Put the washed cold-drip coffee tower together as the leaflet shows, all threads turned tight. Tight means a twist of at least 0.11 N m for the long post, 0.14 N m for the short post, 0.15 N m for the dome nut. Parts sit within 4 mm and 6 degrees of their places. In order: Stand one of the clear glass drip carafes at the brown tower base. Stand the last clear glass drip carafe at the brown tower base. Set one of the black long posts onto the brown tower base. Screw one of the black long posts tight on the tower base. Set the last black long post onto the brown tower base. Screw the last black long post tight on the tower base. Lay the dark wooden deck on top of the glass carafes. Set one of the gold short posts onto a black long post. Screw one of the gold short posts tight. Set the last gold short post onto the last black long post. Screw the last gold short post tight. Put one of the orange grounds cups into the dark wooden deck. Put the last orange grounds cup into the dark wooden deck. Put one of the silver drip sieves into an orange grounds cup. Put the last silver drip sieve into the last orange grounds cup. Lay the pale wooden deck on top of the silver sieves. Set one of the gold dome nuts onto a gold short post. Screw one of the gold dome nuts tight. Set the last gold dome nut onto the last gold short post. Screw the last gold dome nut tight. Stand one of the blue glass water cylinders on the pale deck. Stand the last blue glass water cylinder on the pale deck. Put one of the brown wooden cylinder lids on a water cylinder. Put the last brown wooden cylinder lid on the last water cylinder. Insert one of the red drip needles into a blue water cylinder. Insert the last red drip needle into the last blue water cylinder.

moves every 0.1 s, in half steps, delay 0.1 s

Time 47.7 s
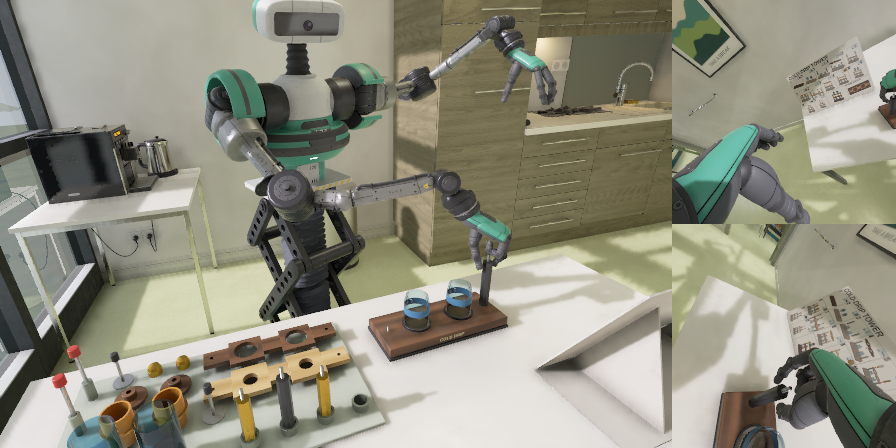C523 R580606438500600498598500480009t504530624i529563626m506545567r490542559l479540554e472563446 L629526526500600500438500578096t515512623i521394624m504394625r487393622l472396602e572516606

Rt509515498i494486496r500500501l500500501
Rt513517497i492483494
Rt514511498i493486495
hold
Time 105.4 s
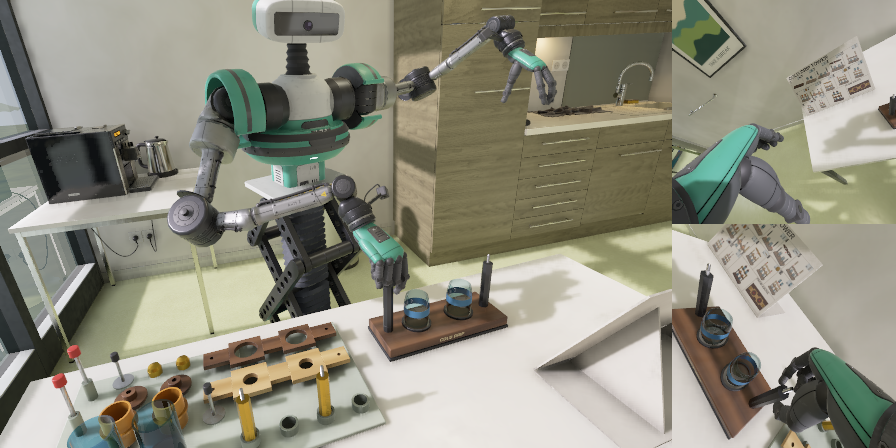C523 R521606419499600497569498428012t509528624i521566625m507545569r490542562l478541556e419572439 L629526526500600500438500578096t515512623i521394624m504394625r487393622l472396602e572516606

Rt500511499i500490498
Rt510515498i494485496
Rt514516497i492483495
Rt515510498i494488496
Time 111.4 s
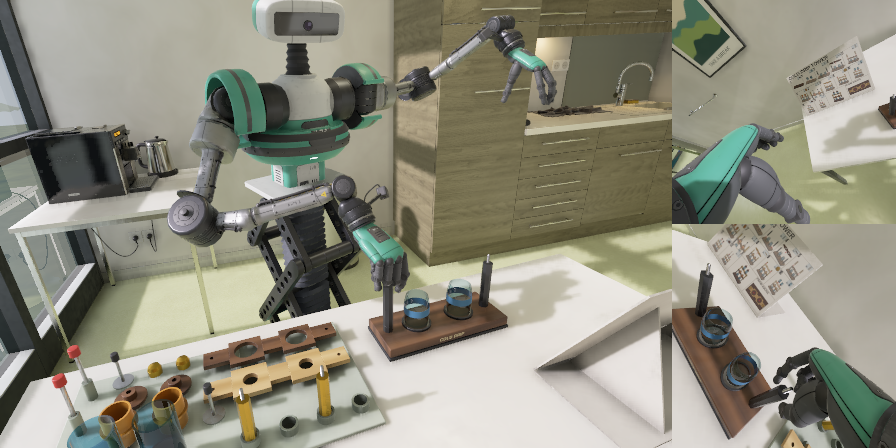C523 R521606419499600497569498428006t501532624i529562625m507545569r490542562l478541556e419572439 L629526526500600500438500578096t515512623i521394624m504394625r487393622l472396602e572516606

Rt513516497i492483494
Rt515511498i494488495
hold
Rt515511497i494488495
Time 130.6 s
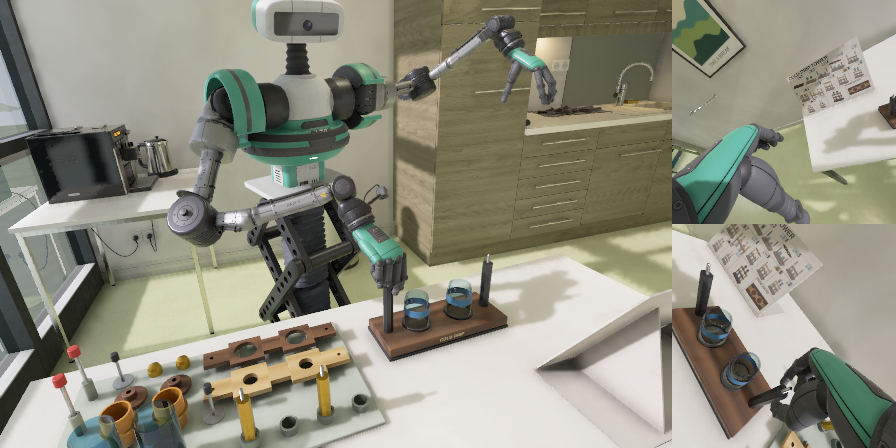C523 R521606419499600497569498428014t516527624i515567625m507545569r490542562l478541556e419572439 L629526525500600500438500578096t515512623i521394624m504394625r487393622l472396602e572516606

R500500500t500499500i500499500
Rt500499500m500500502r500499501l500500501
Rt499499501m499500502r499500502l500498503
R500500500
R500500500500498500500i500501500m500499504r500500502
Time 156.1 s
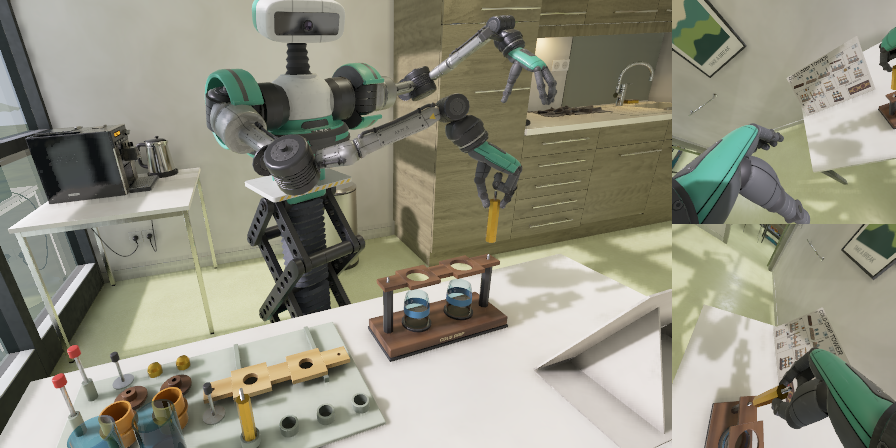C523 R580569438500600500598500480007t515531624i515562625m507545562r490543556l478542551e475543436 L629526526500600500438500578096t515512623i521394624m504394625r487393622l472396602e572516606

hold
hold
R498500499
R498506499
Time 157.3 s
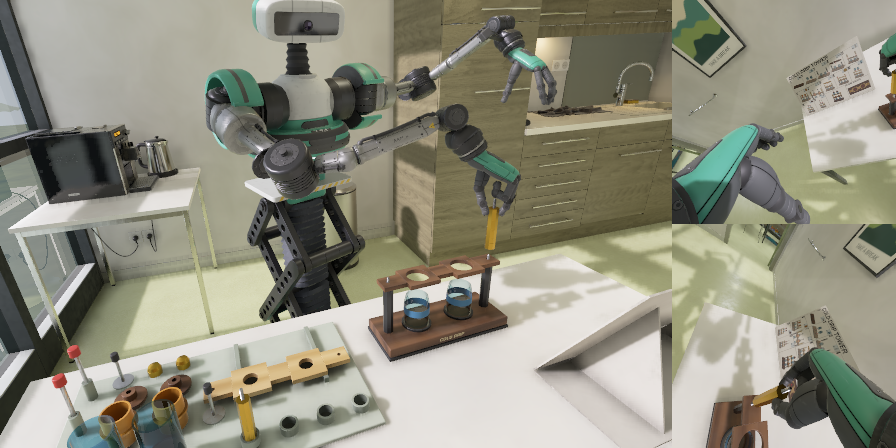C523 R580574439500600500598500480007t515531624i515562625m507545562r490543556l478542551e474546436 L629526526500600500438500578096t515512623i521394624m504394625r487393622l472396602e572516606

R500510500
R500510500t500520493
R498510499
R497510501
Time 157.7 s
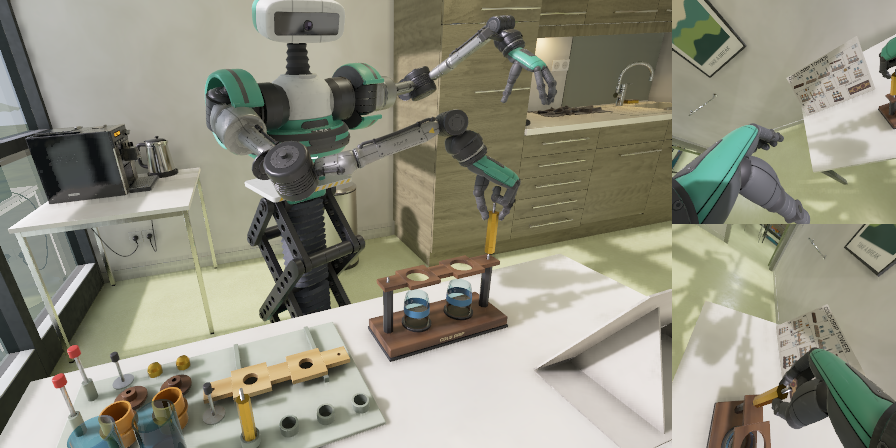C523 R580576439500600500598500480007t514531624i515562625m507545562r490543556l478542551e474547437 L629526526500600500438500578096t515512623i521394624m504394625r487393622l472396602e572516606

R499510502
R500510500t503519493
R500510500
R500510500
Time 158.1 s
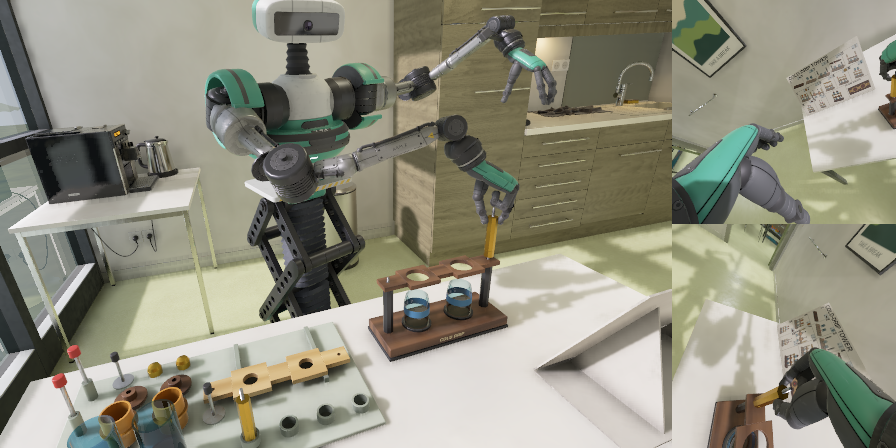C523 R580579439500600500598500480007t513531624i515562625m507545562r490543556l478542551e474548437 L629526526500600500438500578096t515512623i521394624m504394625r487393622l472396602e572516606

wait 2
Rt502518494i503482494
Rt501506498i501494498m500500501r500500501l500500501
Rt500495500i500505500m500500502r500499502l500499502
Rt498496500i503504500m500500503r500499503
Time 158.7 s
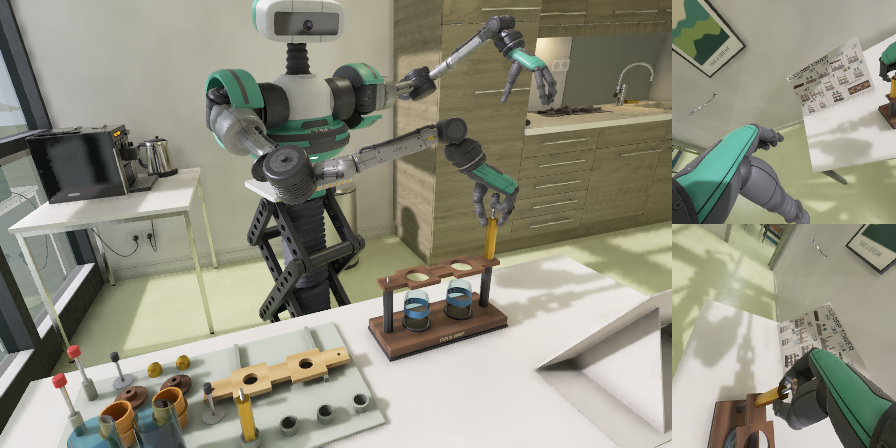C523 R580580439500600500598500480008t514530624i515563625m507545563r490543556l478542551e473548437 L629526526500600500438500578096t515512623i521394624m504394625r487393622l472396602e572516606

Rt492498500i507502500m500500503l501499502
Rt488503500i511497500r500500502
Rt487507500i511493500m500499502l501500502
Rt493508500i507492500r500500501
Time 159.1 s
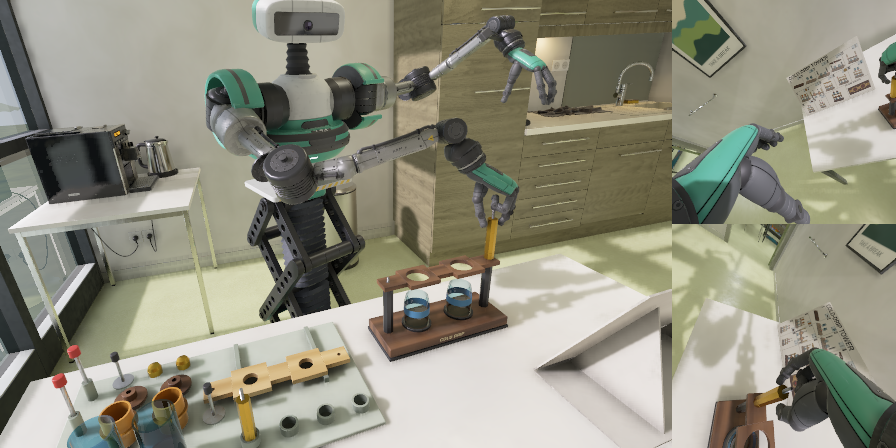C523 R580580439500600500598500480011t504529624i525564625m507545566r490542559l479540553e473548437 L629526526500600500438500578096t515512623i521394624m504394625r487393622l472396602e572516606

Rt503511499i500490498m500500502r500500501
Rt511515498i493485495
Rt514516497i492484494r500500501
Rt515509499i494488496l500500501
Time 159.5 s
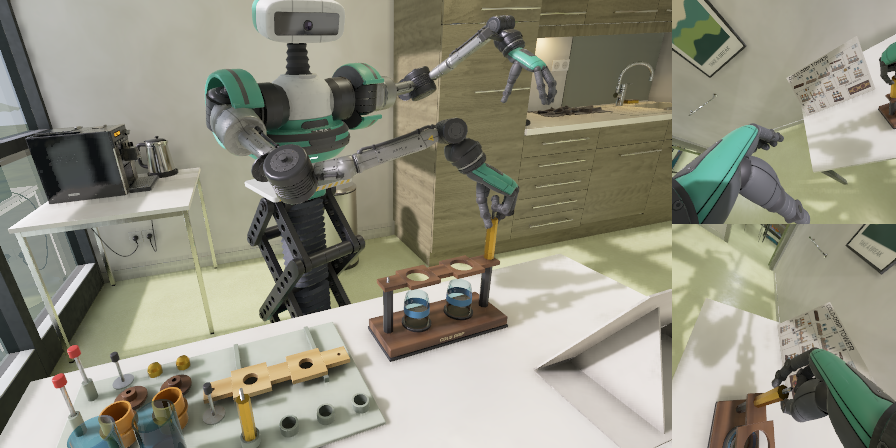C523 R580580439500600500598500480000t502537624i527556625m507545568r490542560l479541555e473548437 L629526526500600500438500578096t515512623i521394624m504394625r487393622l472396602e572516606

Rt515510498i495488495
Rt515511497i494487494
Rt514513496
Rt514514495i494486493m500500501
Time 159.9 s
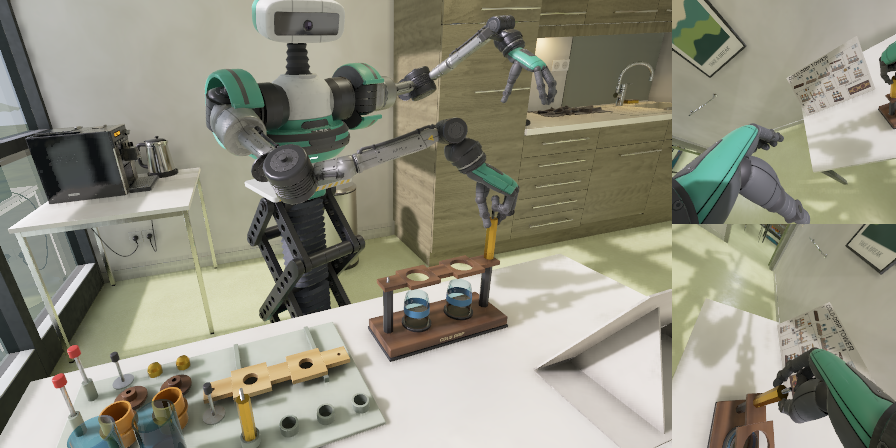C523 R580580439500600500598500480002t505534624i525558626m507545568r490542561l478541555e473548437 L629526526500600500438500578096t515512623i521394624m504394625r487393622l472396602e572516606

Rt514516494i495485493
Rt513517493i496484493
hold
Rt509519493
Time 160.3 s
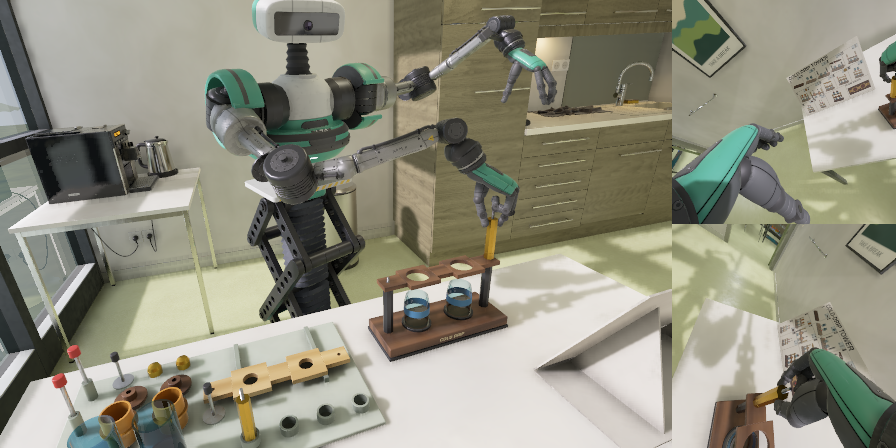C523 R580580439500600500598500480007t512531624i518561625m507545569r490542561l478541555e473548437 L629526525500600500438500578096t515512623i521394624m504394625r487393622l472396602e572516606

Rt502499500i498502500
Rt502496500i498505500r500499501
Rt500496500
Rt496498500i504502500
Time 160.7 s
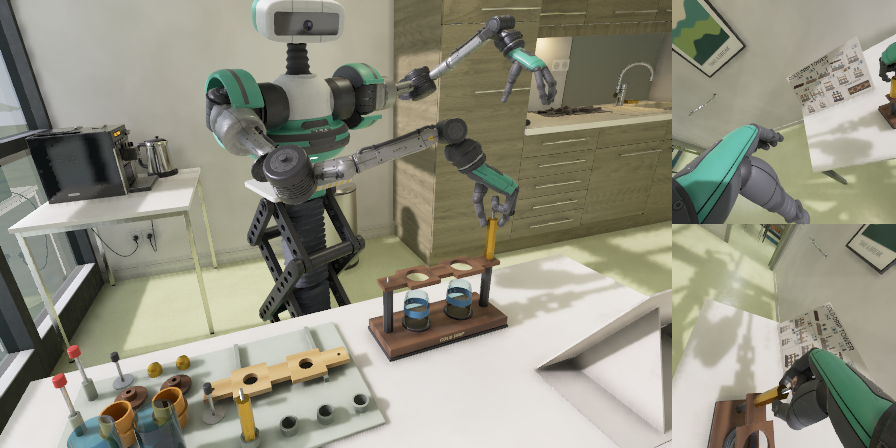C523 R580580439500600500598500480011t514528624i515565625m507545569r490541561l478541555e473548437 L629526526500600500438500578096t515512623i521394624m504394625r487393622l472396602e572516606

Rt489502500i510498500
Rt486506500i513494500
Rt489508499i510493499
Rt498510499i503491498
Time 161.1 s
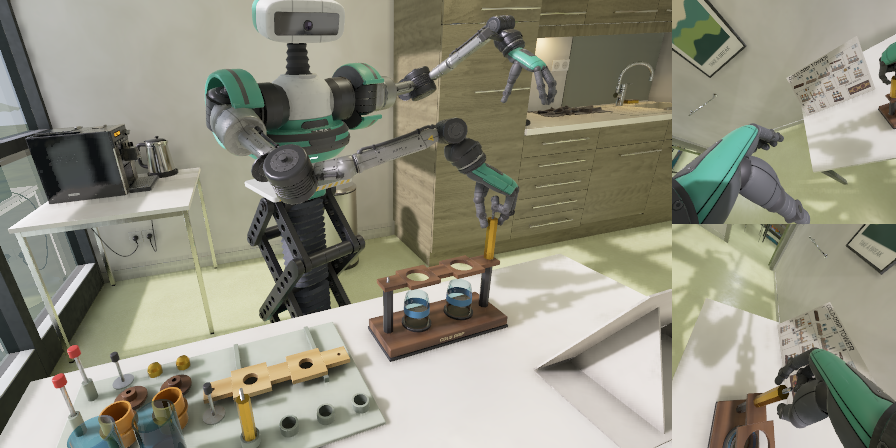C523 R580580439500600500598500480008t502530624i527562626m507545569r490541562l478541556e473548437 L629526526500600500438500578096t515512623i521394624m504394625r487393622l472396602e572516606

Rt508513498i496487496
Rt513516498i492484495
Rt515509499i493488496
Rt514509498
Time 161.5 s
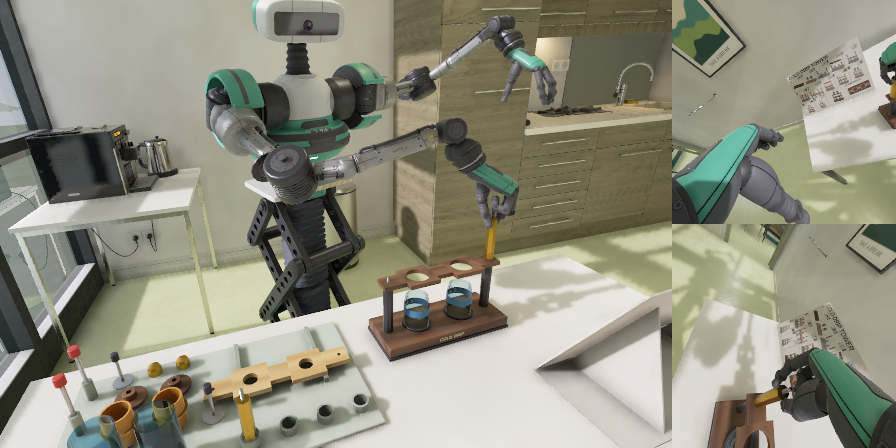C523 R580580439500600500598500480000t502537624i527556625m507545569r490541562l478541556e473548437 L629526526500600500438500578096t515512623i521394624m504394625r487393622l472396602e572516606

Rt515510497
Rt514513496i494487494
Rt513514495
Rt513515494
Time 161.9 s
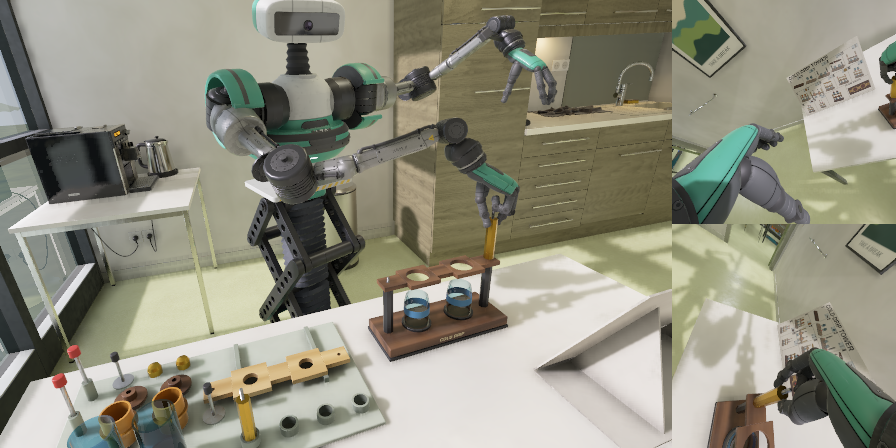C523 R581579439500600500598500480003t506534624i523559626m507545569r490541562l478541556e473548437 L629526526500600500438500578096t515512623i521394624m504394625r487393622l472396602e572516606

Rt513517493i497484493
hold
Rt510519493
Rt502500500i497501500
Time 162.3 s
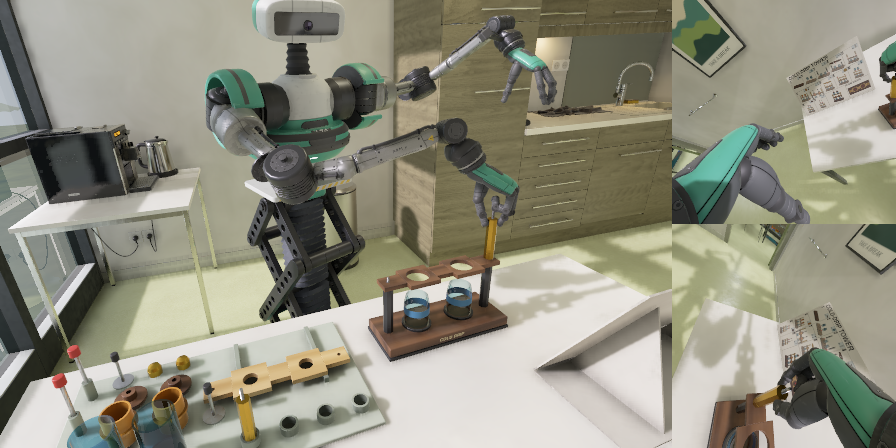C523 R580580439500600500598500480007t514531624i518561625m507545569r490541562l478541556e473548437 L629526525500600500438500578096t515512623i521394624m504394625r487393622l472396602e572516606

Rt501497500i498504500
Rt500496500i498505500
Rt497497499i502503499
Rt491500500i508500500
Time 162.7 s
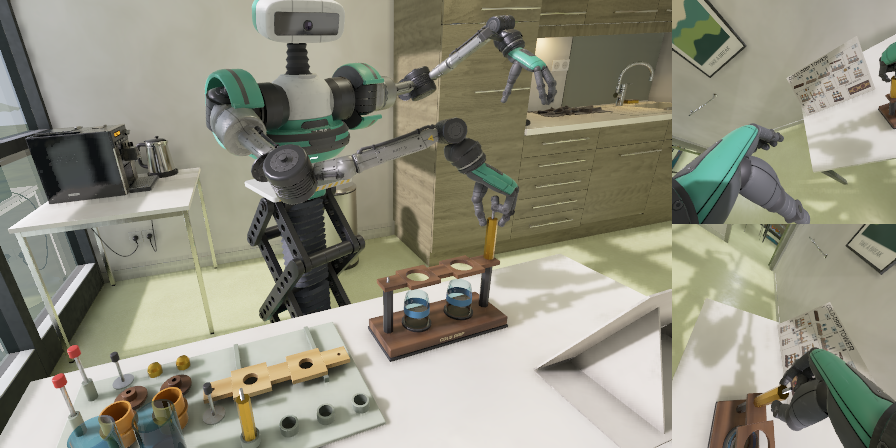C523 R580580439500600500598500480013t515527624i515566625m507545569r490541562l478541556e473548437 L629526526500600500438500578096t515512623i521394624m504394625r487393622l472396602e572516606

Rt486505500i512496500
Rt487508500i512493500
Rt494509499i506492499
Rt505512499i498488498
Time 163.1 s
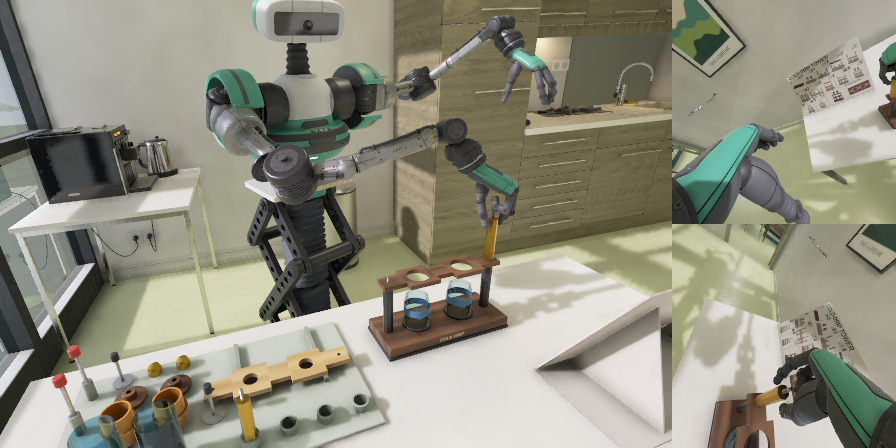C523 R580580439500600500598500480006t500532624i529561625m507545569r490541562l478541556e473548437 L629526526500600500438500578096t515512623i521394624m504394625r487393622l472396602e572516606

Rt512515498i492484495
Rt513515497i492484494
Rt515509498i494488495
Rt515510498i495488495
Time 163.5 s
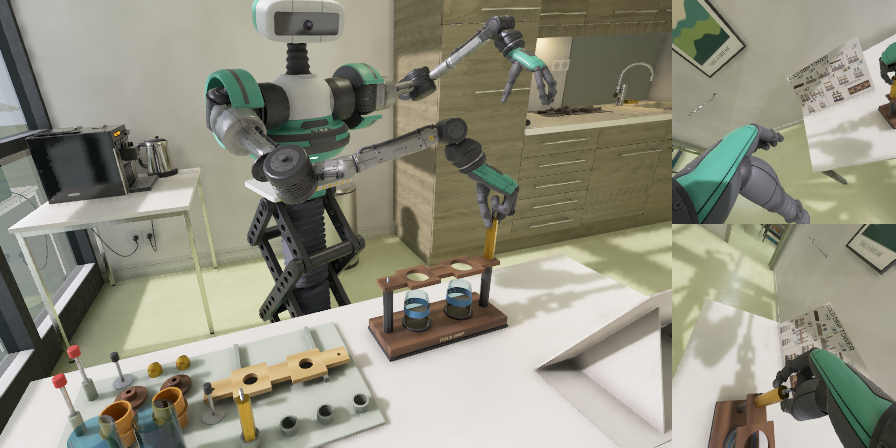C523 R580580439500600500598500480000t502537624i526557625m507545569r490541562l478541556e473548437 L629526526500600500438500578096t515512623i521394624m504394625r487393622l472396602e572516606

Rt515511497
R498500499t514514496i495486494
Rt514515494i495485493
Rt513516494
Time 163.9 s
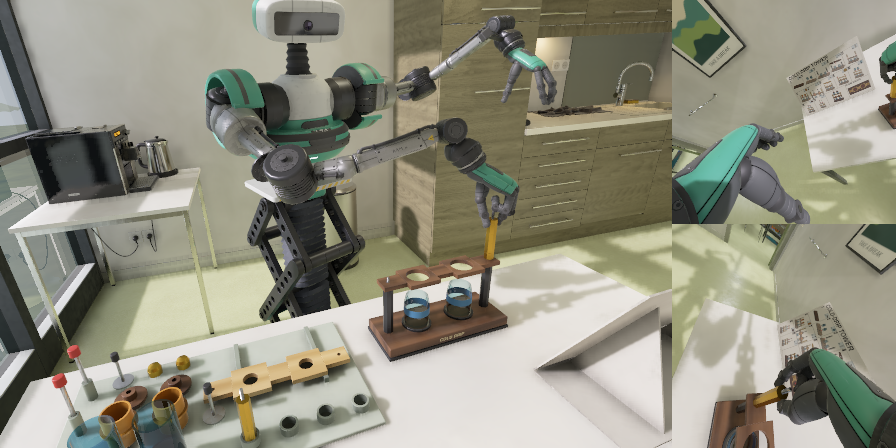C523 R580579439500600500598500480004t507533625i523560626m507545569r490541562l478541556e473548437 L629526526500600500438500578096t515512623i521394624m504394625r487393622l472396602e572516606

Rt512518493i497483493
hold
hold
Rt501498499i498503500
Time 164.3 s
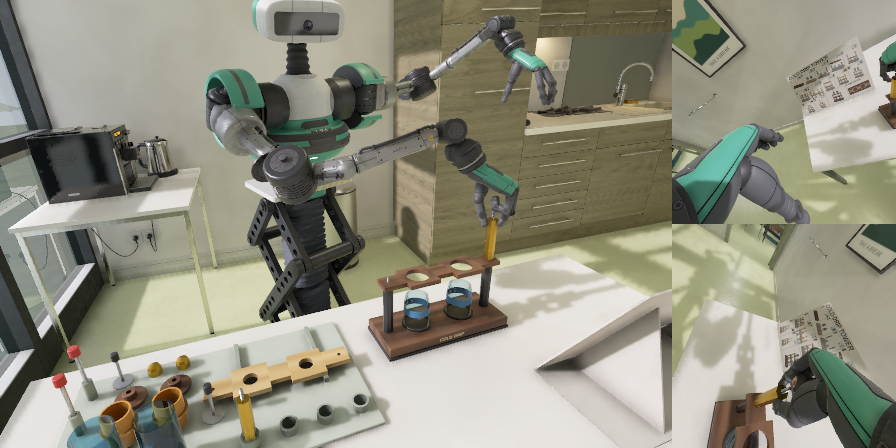C523 R580580438500600500598500480007t514531624i517561625m507545569r490541562l478541556e473548437 L629526525500600500438500578096t515512623i521394624m504394625r487393622l472396602e572516606

Rt500495499i498505500
Rt499496499i500505499
Rt494498500i506502500
Rt488503500i511497500
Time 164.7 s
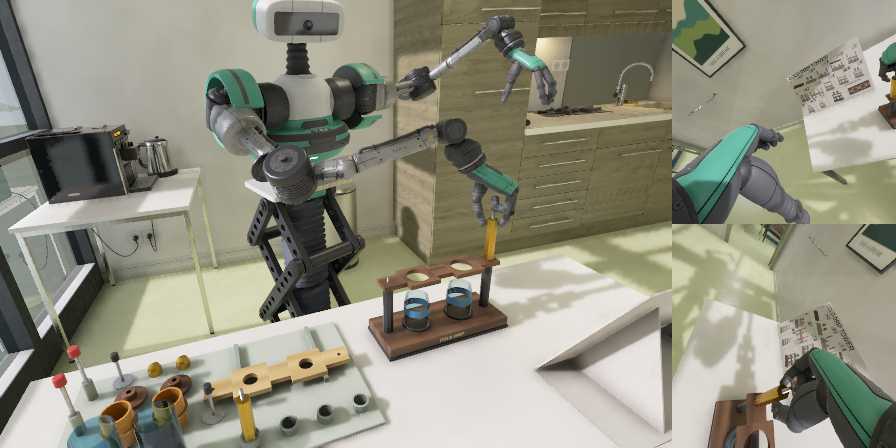C523 R580580439500600500598500480013t514527623i516566625m507545569r490541562l478541556e473548437 L629526526500600500438500578096t515512623i521394624m504394625r487393622l472396602e572516606

Rt486507500i513493500
Rt490509500i508492500
Rt500510500i501490499
Rt509514499i494486496
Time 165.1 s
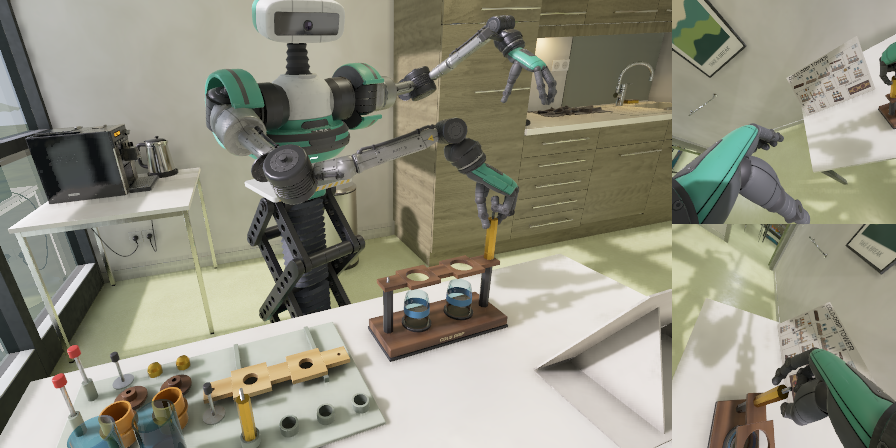C523 R580580439500600500598500480003t499534624i529559625m507545569r490541562l478541556e473548437 L629526526500600500438500578096t515512623i521394624m504394625r487393622l472396602e572516606

Rt514516497i492483494
Rt515509499i494488495
Rt515509498i494488495
Rt515510497i494487494
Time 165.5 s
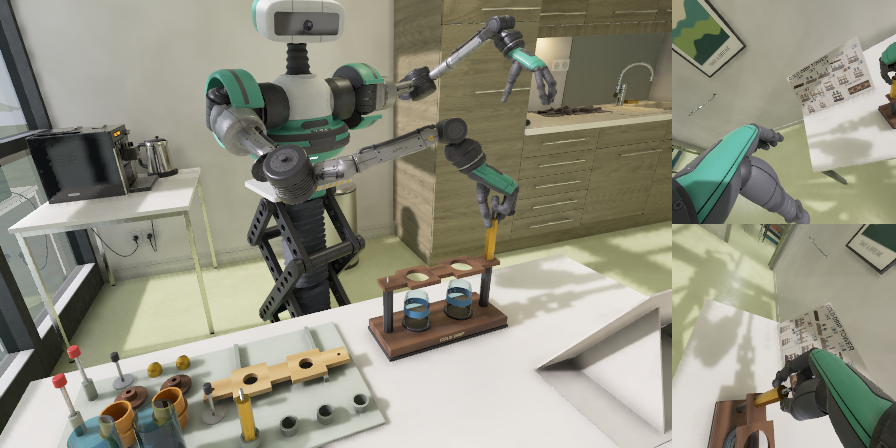C523 R580580439500600500598500480000t503537624i527557626m507545569r490541562l478541556e473548437 L629526526500600500438500578096t515512623i521394624m504394625r487393622l472396602e572516606

Rt514512496
Rt513514495i495485493
Rt512515494i495485493
Ri495484493
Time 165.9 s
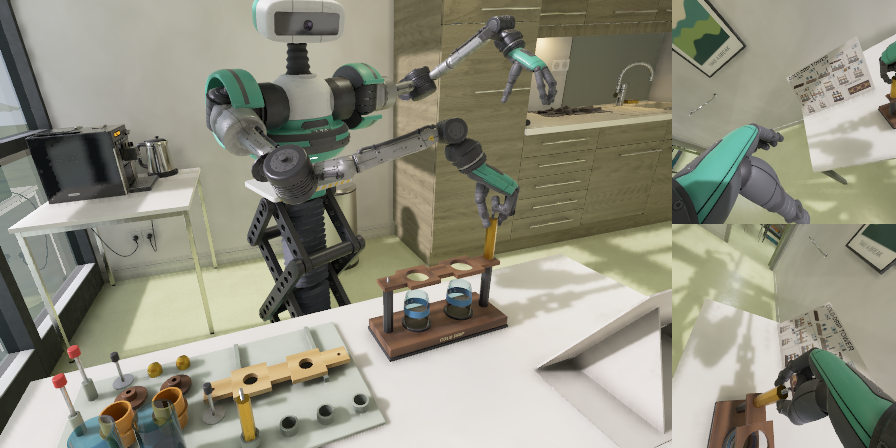C523 R580580439500600500598500480004t508533624i522560626m507545569r490541562l478541556e473548437 L629526526500600500438500578096t515512623i521394624m504394625r487393622l472396602e572516606

Rt511518493
hold
Rt502499499i499501500
Rt501496499i500504500
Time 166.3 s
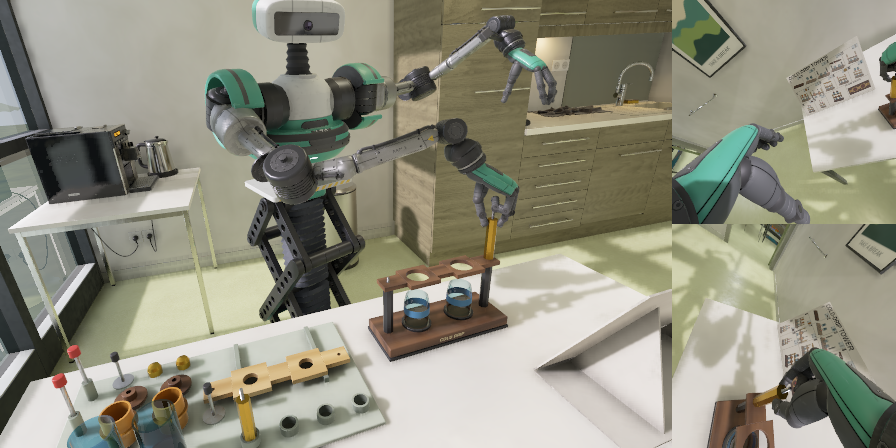C523 R580580438500600500598500480007t515531624i515562625m507545569r490541562l478541556e473548437 L629526525500600500438500578096t515512623i521394624m504394625r487393622l472396602e572516606

Rt500496499i500505499
Rt495498500i503503500
Rt490501500i509499500
Rt486505500i513495500
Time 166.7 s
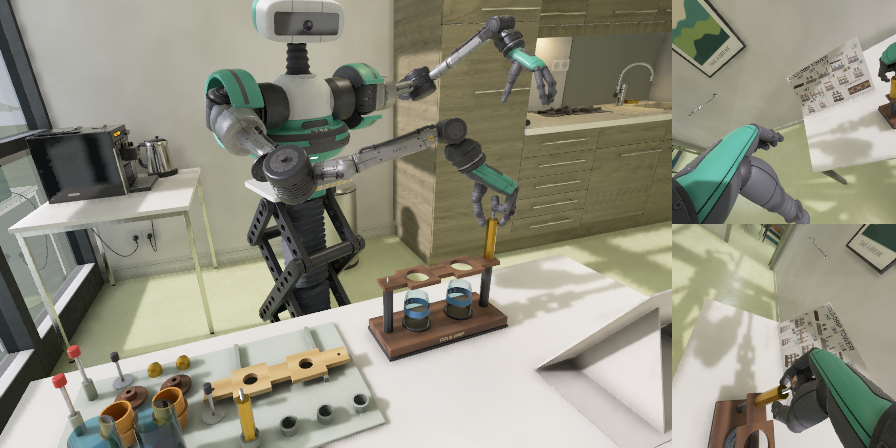C523 R580580439500600500598500480014t512527624i517567625m507545569r490541562l478541556e473548437 L629526526500600500438500578096t515512623i521394624m504394625r487393622l472396602e572516606

Rt488507500i512492500
Rt496509500i504491499
Rt506513499i496487497
Rt513516497i492484494
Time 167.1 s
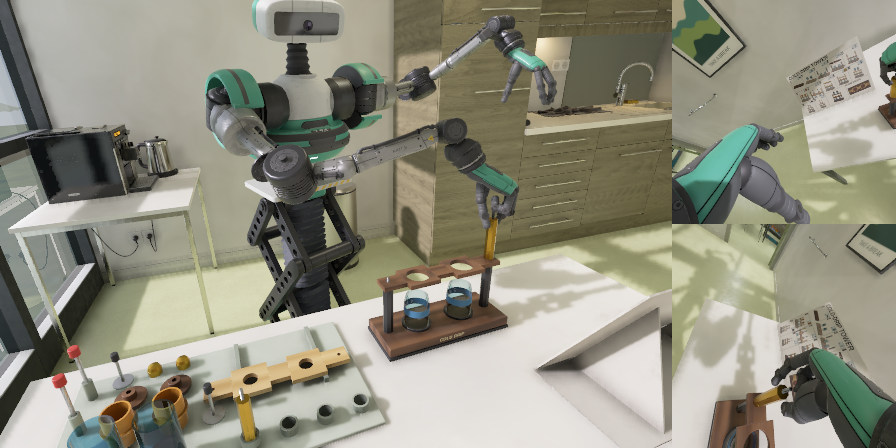C523 R580580439500600500598500480001t500535624i529558625m507545569r490541562l478541556e473548437 L629526526500600500438500578096t515512623i521394624m504394625r487393622l472396602e572516606

Rt515510499i493487496
Ri494488495
Rt514510498i494487495
Rt513512496i494486493
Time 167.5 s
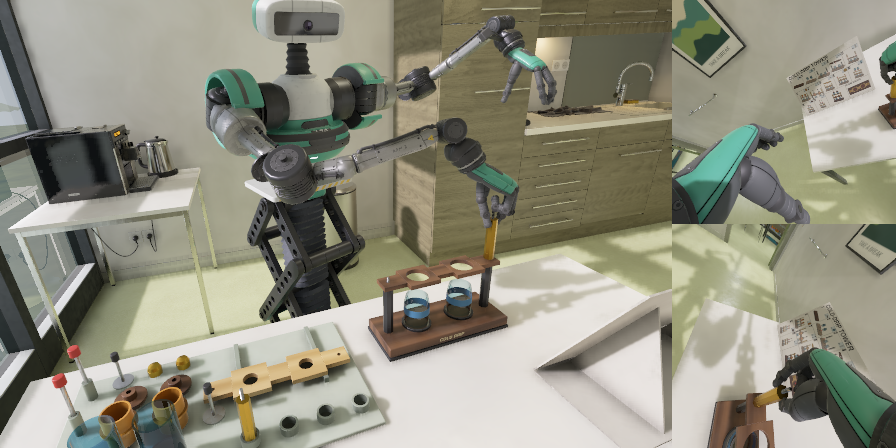C523 R580579439500600500598500480001t505536625i526558626m507545569r490541562l478541556e473548437 L629526526500600500438500578096t515512623i521394624m504394625r487393622l472396602e572516606

Rt514513495
Rt514515494i495485493
Rt513517493i496484493
Ri496483493
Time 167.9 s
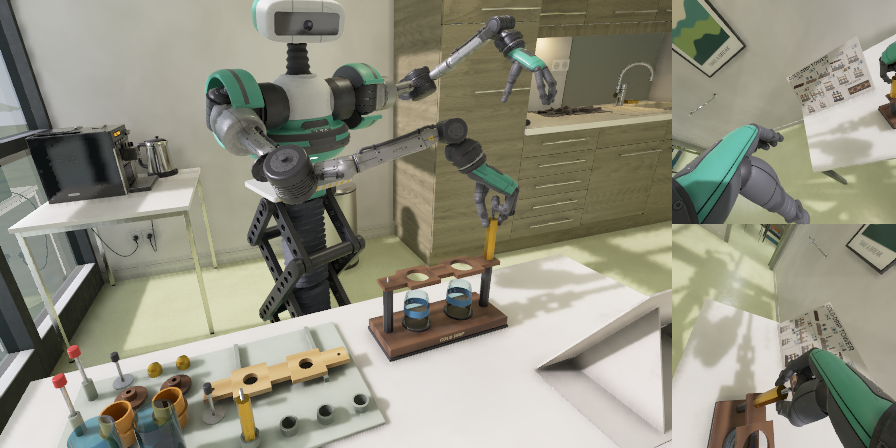C523 R580580439500600500598500480005t509532624i521560625m507545569r490541562l478541556e473548437 L629526526500600500438500578096t515512623i521394624m504394625r487393622l472396602e572516606

Rt510519493
Rt503500500i498501500
Rt501498499i500503500
Rt500496499i499505500
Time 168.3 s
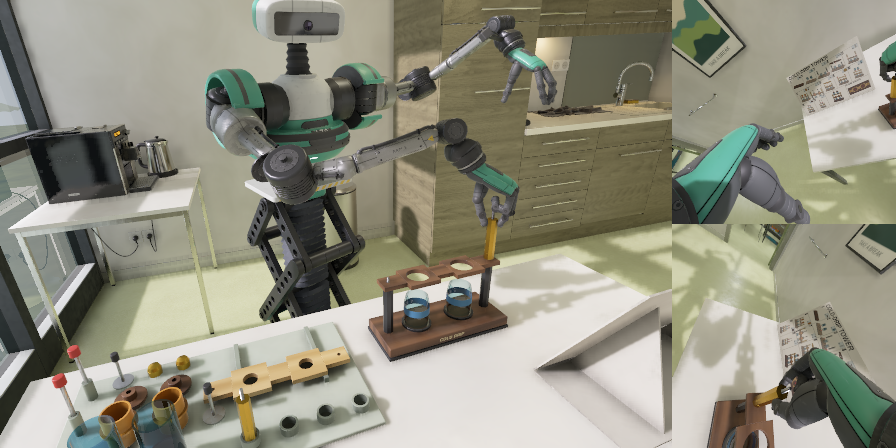C523 R580580438500600500598500480009t515530624i515563625m507545569r490541562l478541556e473548437 L629526525500600500438500578096t515512623i521394624m504394625r487393622l472396602e572516606

Rt498497499i501503499
Rt492499500i507501500
R500500500t487504500i512496500
Rt486507500i513493500
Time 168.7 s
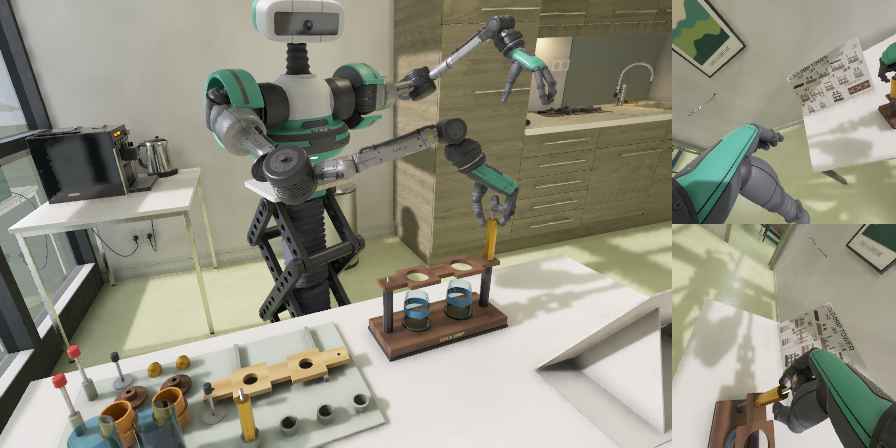C523 R580580439500600500598500480013t510527624i520566625m507545569r490541562l478541556e473548437 L629526526500600500438500578096t515512623i521394624m504394625r487393622l472396602e572516606

Rt492508500i507492499
Rt502511500i499490498
Rt511515499i493485496
Rt514516497i492483494
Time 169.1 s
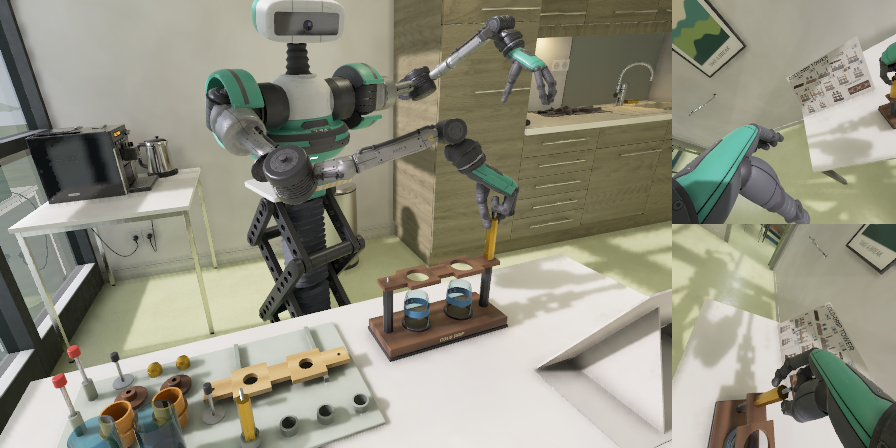C523 R580580439500600500598500480000t501537624i528557625m507545569r490541562l478541556e473548437 L629526526500600500438500578096t515512623i521394624m504394625r487393622l472396602e572516606

Rt515509499i494488496
Rt514509498
Rt514510497i494488494
Rt514512495i494486493
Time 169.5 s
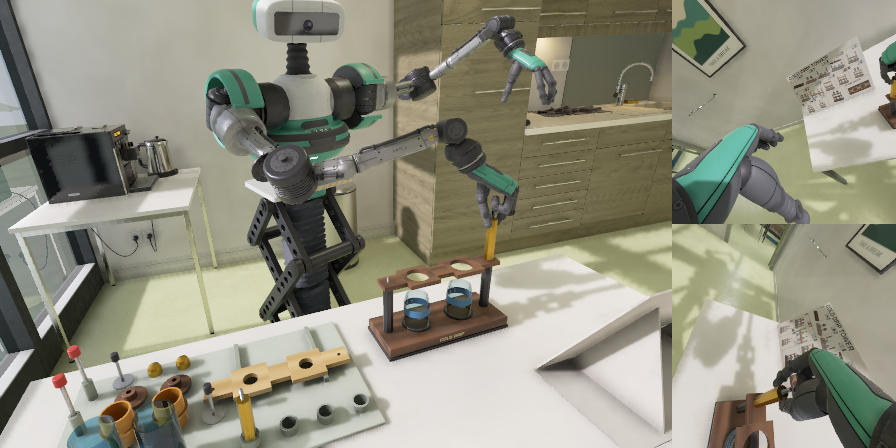C523 R580580439500600500598500480001t505536624i525558626m507545569r490541562l478541556e473548437 L629526526500600500438500578096t515512623i521394624m504394625r487393622l472396602e572516606

Rt514514494
Ri497484493
Rt512518493i498483493
hold
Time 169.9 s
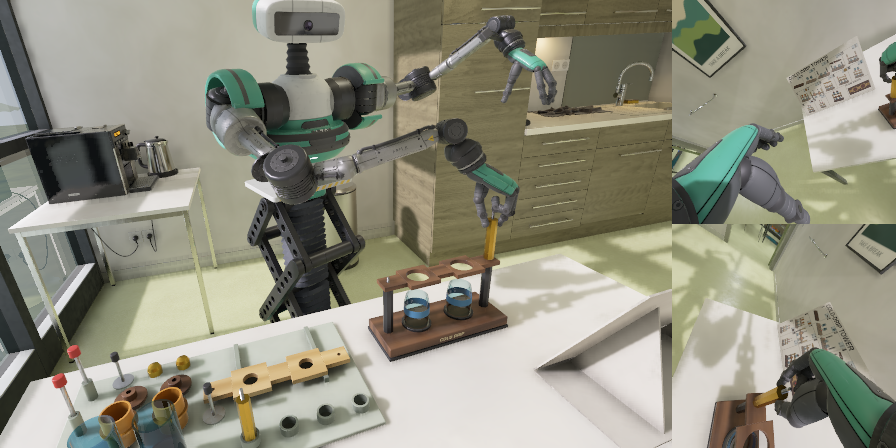C523 R580580439500600500598500480007t511531624i519561625m507545569r490541562l478541556e473548437 L629526526500600500438500578096t515512623i521394624m504394625r487393622l472396602e572516606

hold
Rt501499499i499502500
Rt500496499i499505500
Rt499496500
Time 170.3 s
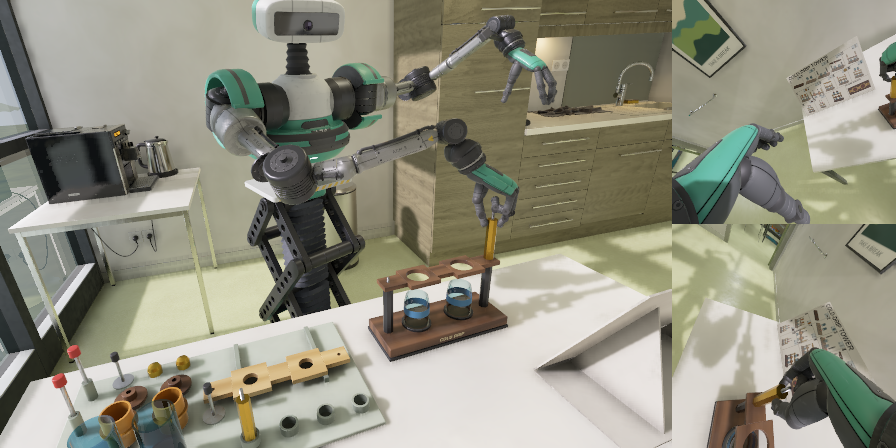C523 R580580438500600500598500480009t515530624i515563625m507545569r490541562l478541556e473549437 L629526525500600500438500578096t515512623i521394624m504394625r487393622l472396602e572516606

Rt494498500i504502500
Rt489502500i510498500
Rt485506500i513494500
Rt489508500i510492500
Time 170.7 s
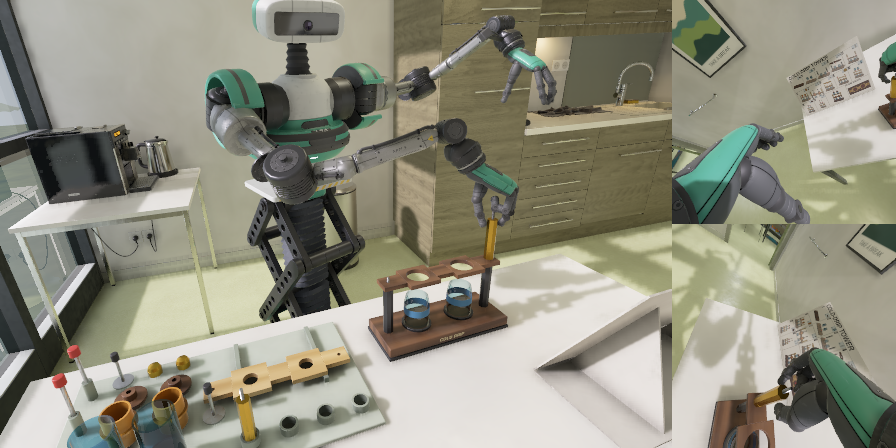C523 R580580439500600500598500480012t507528624i522565625m507545569r490541562l478541556e473549437 L629526526500600500438500578096t515512623i521394624m504394625r487393622l472396602e572516606

Rt498510500i503491499
Rt508513499i495487497
Rt514516497i492484494
Rt515509498i493487495
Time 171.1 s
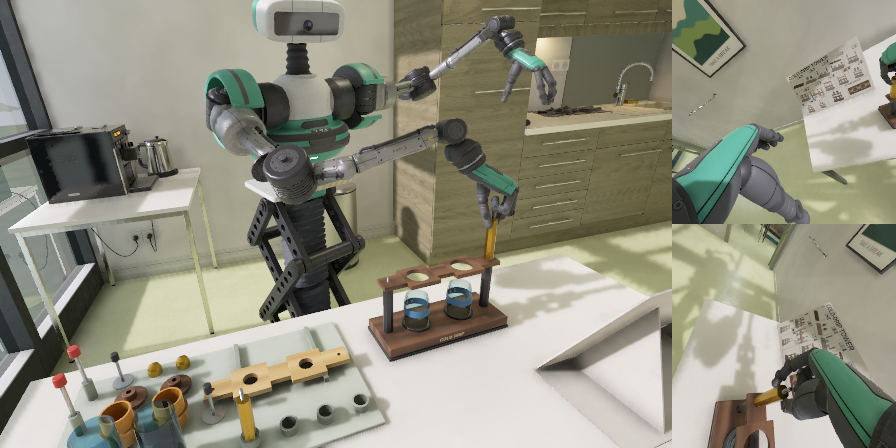C523 R580580439500600500598500480000t502537624i527557625m507545569r490541562l478541556e473548437 L629526526500600500438500578096t515512623i521394624m504394625r487393622l472396602e572516606

Rt515509498i495488495
Rt515510497i495488494
Rt514512496i495487494
Rt513514495i494485493
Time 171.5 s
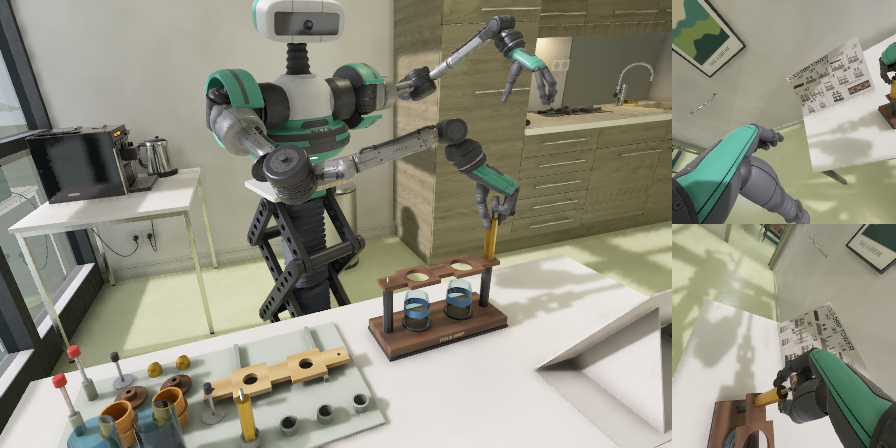C523 R580580438500600500598500480002t506534624i525559626m507545569r490541562l478541556e473548437 L629526525500600500438500578096t515512623i521394624m504394625r487393622l472396602e572516606

Rt513515494
Rt512517494
Rt511518493i499483493
hold
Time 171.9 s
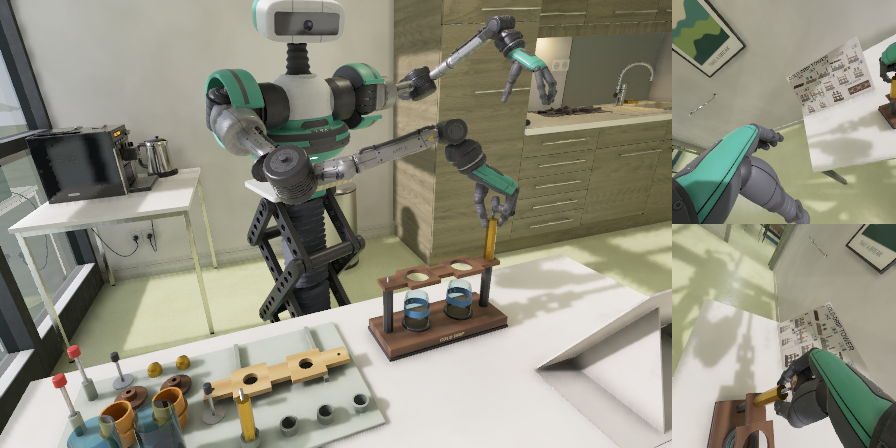C523 R580580438500600500598500480006t511531624i519561626m507545569r490541562l478541556e473548437 L629526525500600500438500578096t515512623i521394624m504394625r487393622l472396602e572516606

Rt503499500i497501500
Rt502497500i498504500
Rt501496500i498505500
Rt498497499i502503499
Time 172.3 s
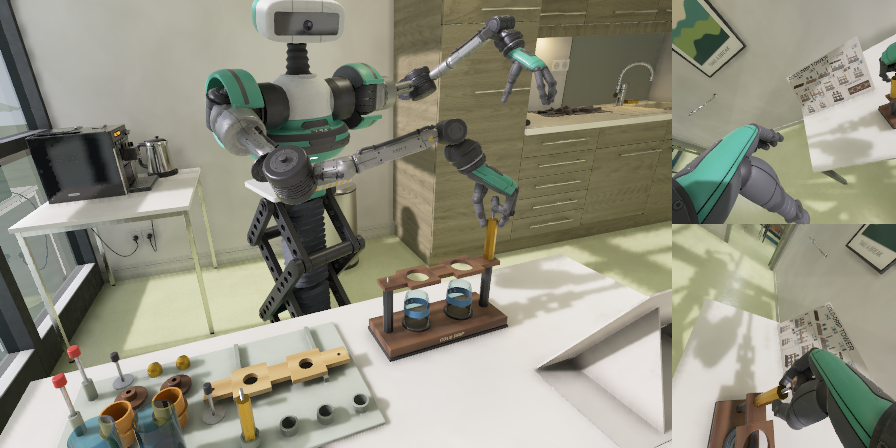C523 R580580439500600500598500480011t514529624i515565626m507545569r490541562l478541556e473549437 L629526526500600500438500578096t515512623i521394624m504394625r487393622l472396602e572516606

Rt491500500i507500500
Rt486504500i512495500
Rt487507500i512493500
Rt494509499i506492499
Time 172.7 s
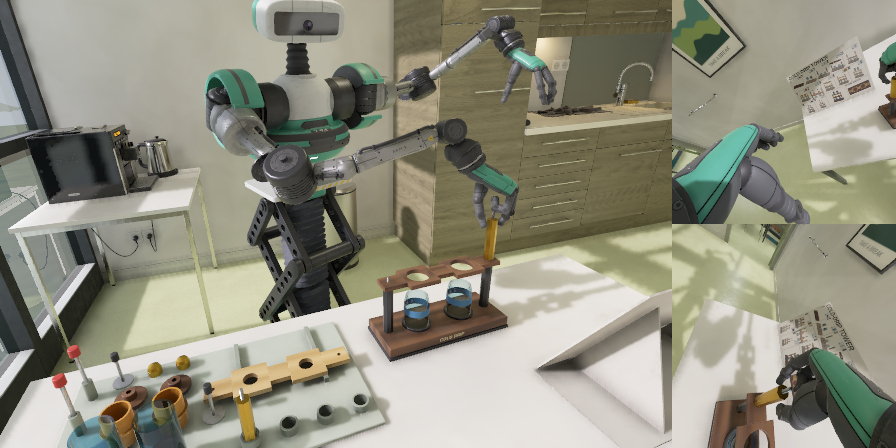C523 R580580439500600500598500480010t503529624i525564625m507545569r490541562l478541556e473548437 L629526526500600500438500578096t515512623i521394624m504394625r487393622l472396602e572516606

Rt504512499i498489498
Rt512515498i493484495
Rt513515497i492483494
Rt515509498i494488495
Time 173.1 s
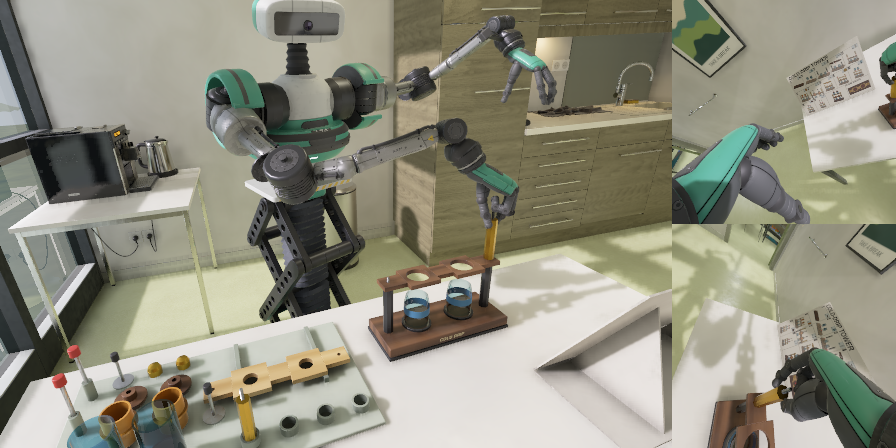C523 R580580439500600500598500480000t502537624i527557625m507545569r490541562l478541556e473548437 L629526526500600500438500578096t515512623i521394624m504394625r487393622l472396602e572516606

Rt515510498
Rt515511497i495487494
Rt514513496
Rt514514494i495485493
